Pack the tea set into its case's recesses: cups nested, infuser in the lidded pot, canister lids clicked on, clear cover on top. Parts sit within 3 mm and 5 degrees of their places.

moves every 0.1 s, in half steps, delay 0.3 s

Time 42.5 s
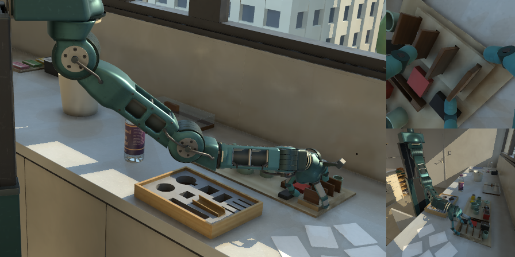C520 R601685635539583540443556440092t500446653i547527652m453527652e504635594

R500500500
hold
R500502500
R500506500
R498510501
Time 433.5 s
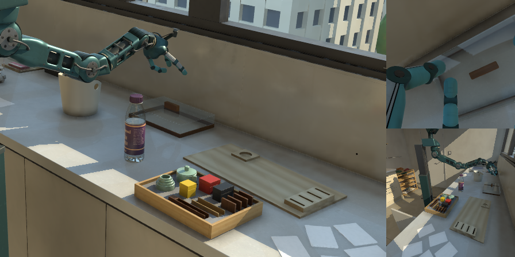C520 R486644804544577546490555417064t500484653i576544651m486508652e420625712

R500546500e500546500
R500546500e500546500
R500540500e500544500
R500532500e502540501
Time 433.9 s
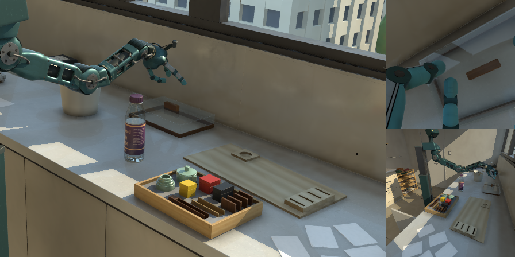C520 R486656804545577546490555417064t500484653i576544651m486508652e420637712

R500518500e500526500
hold
hold
hold
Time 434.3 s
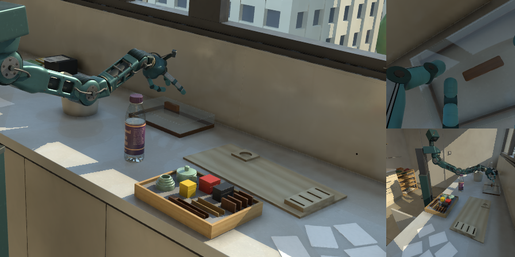C520 R486664804544577546490555417064t500484653i576544651m486508652e420645712

hold
hold
R495530497
R489556491
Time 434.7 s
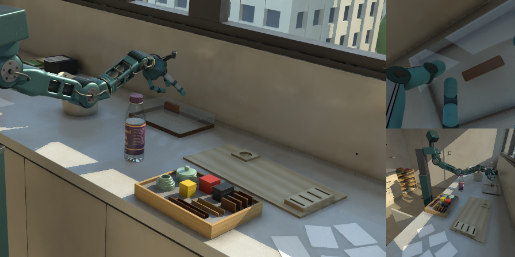C520 R486663804545577546490556417064t500484653i576544651m486508652e420645712

R490564494500498500500
R495550497
R498536499
R501524498
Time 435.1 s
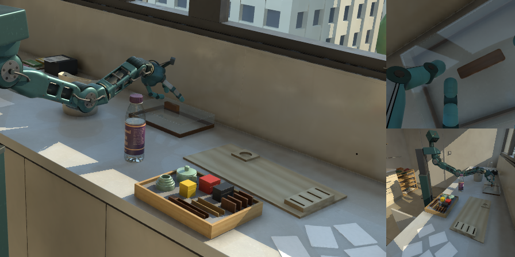C520 R485672803544577546490555417064t500484653i576544651m486508652e418650711

R500510500
hold
hold
Rt500505500i493496502m504498501
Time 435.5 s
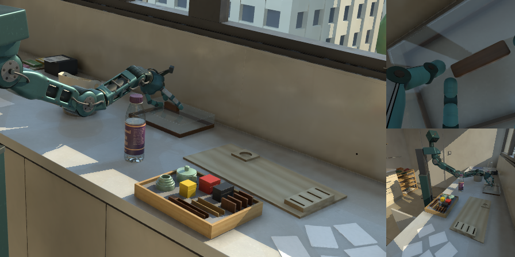C520 R485678803544577547491555417064t500484653i576544651m486508652e418652710

hold
Rt500505500i493496501m504498500
Rt500505500i495497500m506497499
Rt500505500i501500500m505497500
Rt500505500m505497500
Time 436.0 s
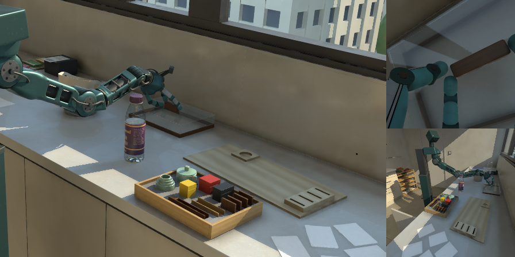C520 R485678803544577546491555417055t500488653i571541653m488507653e418652710

Rt500500499m505497500
Rt500508495i485492503m510494493
Rt500514492i476486504m517490488
hold
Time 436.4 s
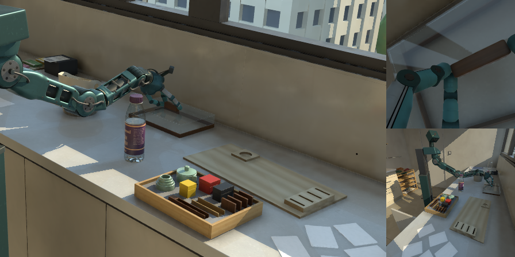C520 R485678803544577547491555417049t500492653i571541652m493504654e418652710

Rt500516492i474485503m519489486
Rt500518490i470483503m522488483
Rt500519488i468481502m523487481
hold
hold
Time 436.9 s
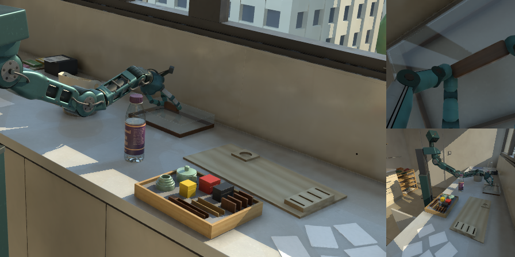C520 R485678803544577547491555417044t500494652i567539653m494503652e418652710

Rt500518489m523487482
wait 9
R500498500
R500488500e498490499
R500472500e498474499
R500454500t500519488i466480502m524486480e500462500
R499442497t500522486i462478501m527484477e500458500
R498444496t500524484i457475500m530483473e500460500
R498450499t500525482i455474499m531482471e500460500
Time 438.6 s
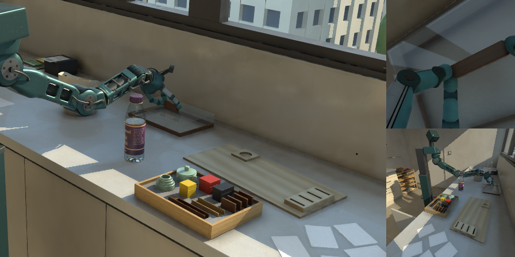C520 R485675803544577546490555417044t500494652i567539653m494503652e418647710

R500460500e498462499
R500458500e498462499
R498458499t500525483e498462499
R498456499e498462499
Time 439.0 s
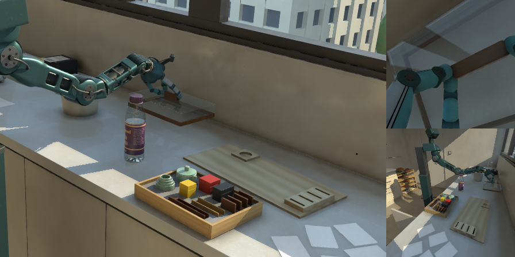C520 R485664803544577547490556417043t500494651i567539653m494503652e418639710

R498460499499500497500e498464499
R499462497e498464499
R498458499e498460499
R498454499e500456500
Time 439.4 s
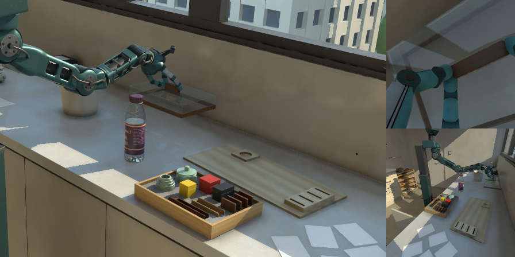C520 R485656803544577547490556417043t500494651i567539653m494503652e418631710

R498454499e500456500
R499464497e500458500
R499478497e498470499
hold
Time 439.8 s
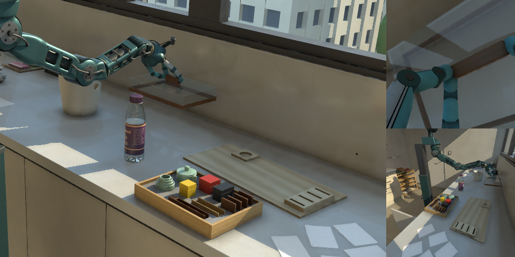C520 R485648803544577547491556417043t500494651i567539653m494503652e418622710

hold
hold
R500492500
hold
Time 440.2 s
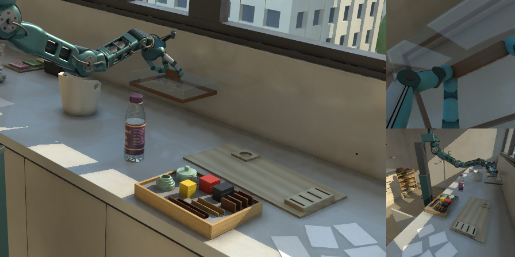C520 R485645803544577547491556417043t500494651i567539653m494503652e417618710

R499490490
R502484466
R507472441498498496500
R511462416498496496500
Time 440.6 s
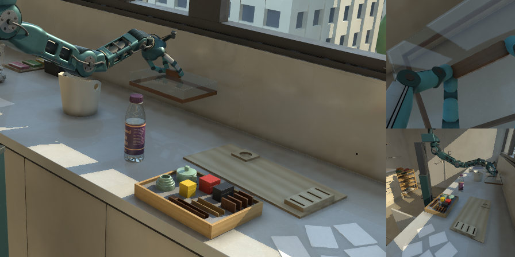C520 R485644803544577547491556417043t500494651i567539653m494503652e418618710

R512452402498496496500
R512452395497496498500
R512450395495496497500
R512452395495496497500
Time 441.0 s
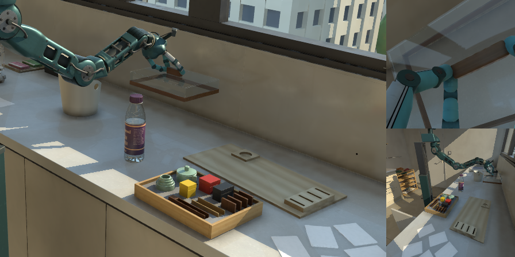C520 R486639790545576547493555417043t500494651i567539653m494503652e418628701

R513452396
R513452396497498498500
R513452393
R512452395498498499500
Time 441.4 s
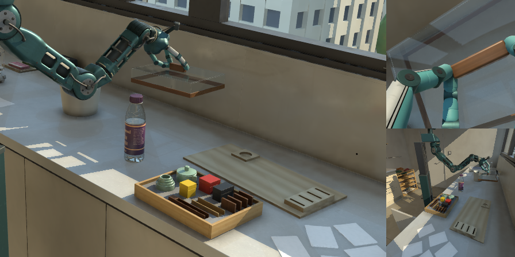C520 R489629768545576546496554416043t500494651i567539653m494503652e422633691

R512452395498498499500
R513452396
R513452396
R513454393498500499500
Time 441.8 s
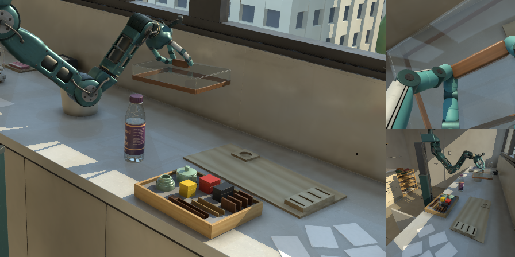C520 R491621749545576546497553415043t500494651i567539653m494503652e426634684

R514460392
R513472389
R513486389500502500500
R511494388500504500500
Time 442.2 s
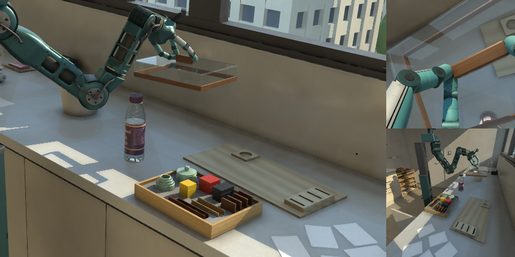C520 R495611725545576546498553415043t500494651i567539653m494503652e435631670

R512498386
R514498387500504500500
R513504389502504501500
R512512391502504501500
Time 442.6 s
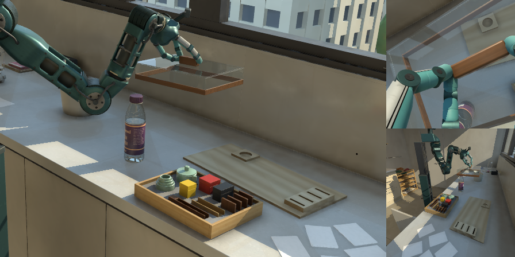C520 R497608704546576546496553415043t500494651i567539653m494503652e438631659

R512528395501504503500
R510548406
R509566415500502500500
R509576419500504500500
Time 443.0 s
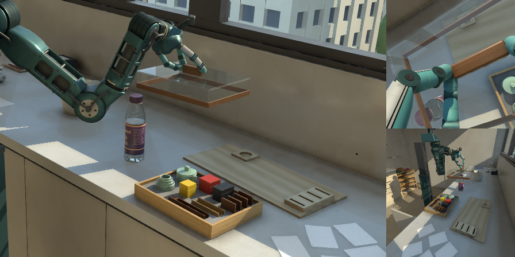C520 R500610678546576546493554416043t500494651i567539653m494503652e437632640

R509576422500504500500
R509576422500504500500
R508576421500504500500
R508578421
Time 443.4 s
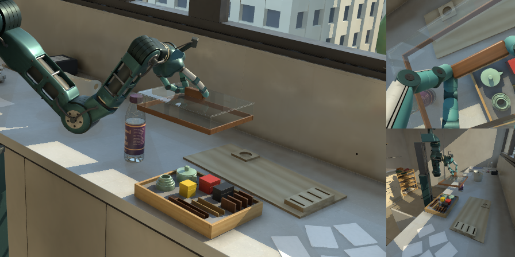C520 R502623662546576546491555417043t500494651i567539653m494503652e431637633

R510574422500502500500
R506570427499502502500
R506560436499502502500
R504544451500502500500
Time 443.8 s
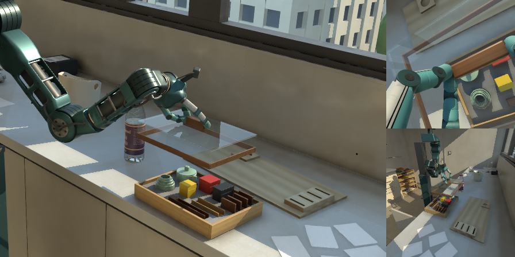C520 R505642643547576545489556418043t500494651i567539653m494503652e423641626

R503528467
hold
R499500497
hold
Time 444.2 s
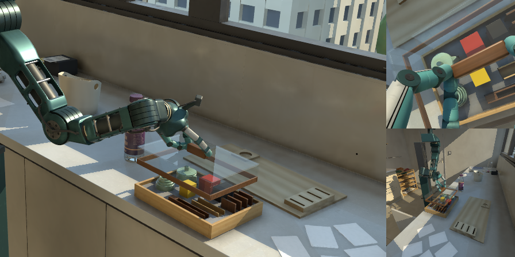C520 R506653632546576546487557419043t500494651i567539653m494503652e422640622

hold
hold
hold
R498496499
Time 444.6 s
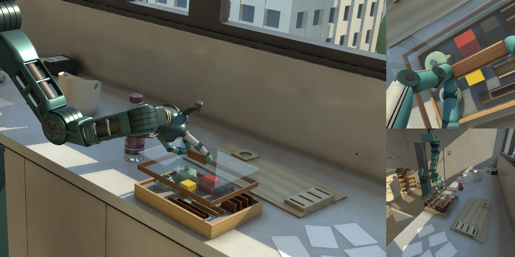C520 R507655630547576545487556418043t500494651i567539653m494503652e422640621

hold
R497494501
hold
hold
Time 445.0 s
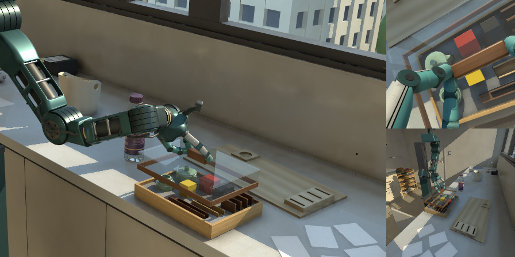C520 R507655630547576545487556418043t500494651i567539653m494503652e422640621

R507504504
R513510510498500499500
R511518509496500500500
R503524502491500499500
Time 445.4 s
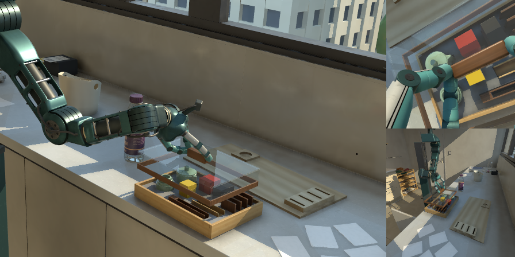C520 R507655630547576545487556418043t500494651i567539653m494503652e423640621

R498526499
R497522501496498500500
R497518501
R498516499
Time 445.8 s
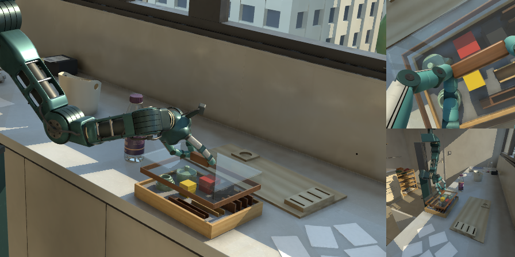C520 R509659631546578542487553416043t500494651i567539653m494503652e423640623

R498510499
hold
hold
R497498501
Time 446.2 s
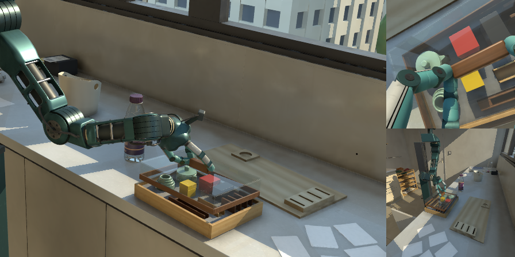C520 R509664632546578542488553416043t500495651i567539653m494503652e423640623

R498502499
R500506500
R500508500
R499508502
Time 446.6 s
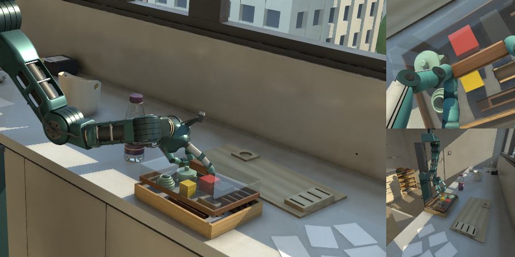C520 R508664632546578542488553416043t500494651i567539653m494503652e423640623

R499504506
R498500511
R497498512
R498500508
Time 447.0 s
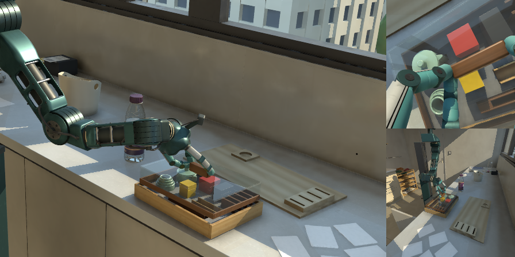C520 R509666632546578542488553416043t500495651i567539653m494503652e422641623

R498504503503500499500
R498508499505500499500
R498508496505500499500
R496508495505500499500
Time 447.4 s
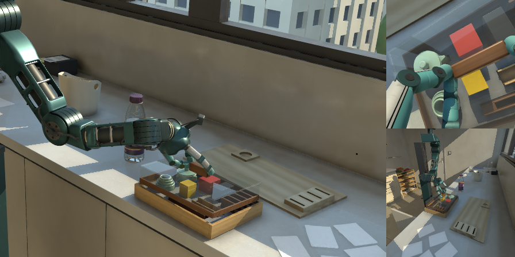C520 R509667633546578542487552416043t500495651i567539653m495503652e422641624

R495506492
R495506492
hold
R499500497
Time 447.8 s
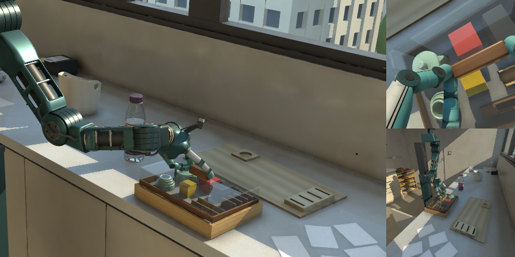C520 R509669633547576545488556418043t500494651i567539653m495503652e422641623

hold
hold
hold
R498500499
R498502499
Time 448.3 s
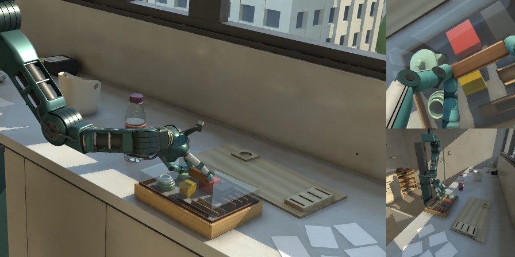C520 R509670632547576545488556418043t500494651i567539653m495503652e422641623

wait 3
R499504502t500497499i505503499m504498495
Rt500490502i505503500m492504501
Rt500490501m492505501
Ri503502500
Ri505503499m495503501
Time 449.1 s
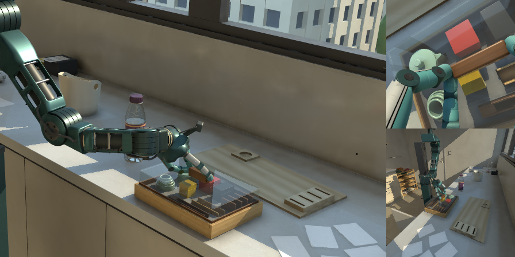C520 R508670632547576545488556418049t500491651i570541652m494504651e421641623

Ri504502498m494503501
R500500500i502501499m492504502
Rm491505503
Rm490506504
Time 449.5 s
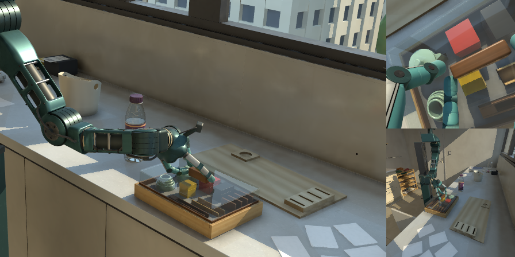C520 R508670632547576545488556418062t500484652i576544652m488507651e421641623

Rm490506504
Rm491505504
Rm493504504
R497500501t500487501i473484505m482511501
R497476501t500474500i464479503m472516499
R493450500t500471500i470482500m464521497
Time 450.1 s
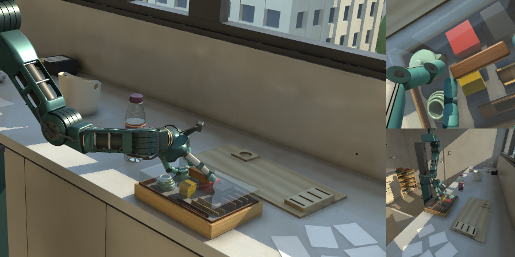C520 R509670632547576545488556418064t500484652i576544651m486508652e422641623

R471428506t500474499i479488497m462522495
R446424512t500479500i488493497m464521494
R438438514t500482500i495497498m480512498
R447460510i499499499m498501503
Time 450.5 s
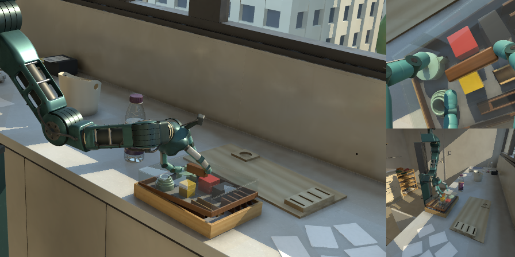C520 R507661631547576545487556418090t500455653i554531653m455526651e421641623

R472482504i506504501m508495505
Ri507504501m510494504
hold
hold
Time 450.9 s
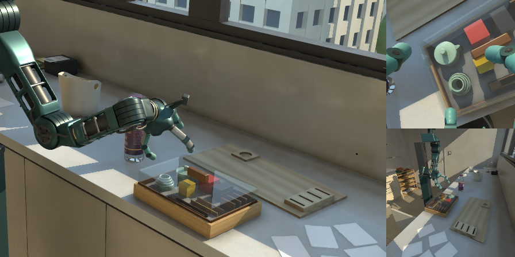C520 R497652633547576545488556418110t500437653i549529651m439535651e416645624

hold
hold
hold
hold
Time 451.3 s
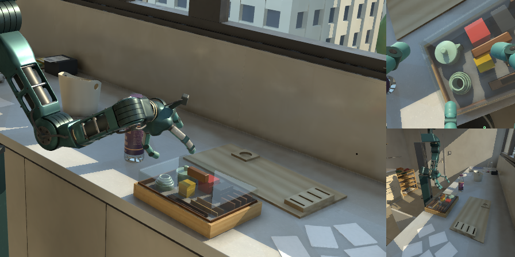C520 R497652633547576545488556418110t500437653i554531652m445532652e416645624

hold
hold
hold
hold
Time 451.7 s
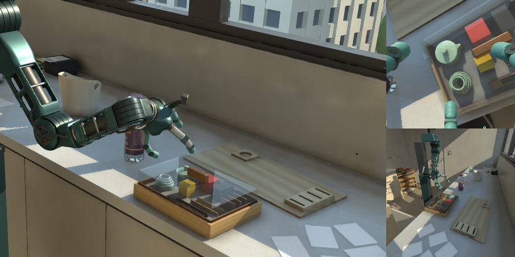C520 R497652633547576545488556418110t500437653i554531652m445532652e416645624

hold
hold
hold
hold
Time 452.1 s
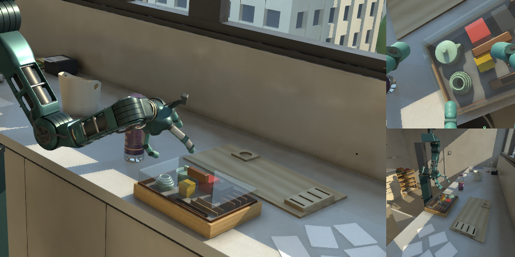C520 R497652633547576545488556418110t500437653i554531652m445532652e416645624

hold
hold
hold
hold
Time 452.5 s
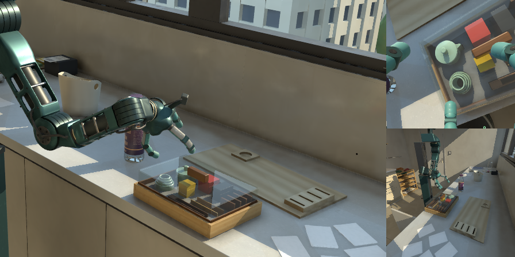C520 R497652633547576545488556418110t500437653i554531652m445532652e416645624

done
